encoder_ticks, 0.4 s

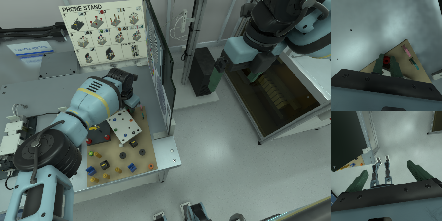R joints 108 39 -64 111 -75 115 -104, 393 -179 349, 0 0 -100, 0 -100 0, 110. L joints 87 11 -89 52 78 -79 -11, 589 109 21, 0 0 -100, -79 -61 0, 19. Torso joints 493. Base. Camera 195 80 655, 46 -18 -87, -30 -95 4
3276,2489,1317,3310,1190,3357,867,110,3041,2175,1040,2640,2938,1152,1926,19,493,0,0,2048

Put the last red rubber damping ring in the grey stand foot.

3275,2489,1316,3310,1189,3356,867,110,3101,2219,1052,2720,2969,1090,1954,11,493,0,0,2048
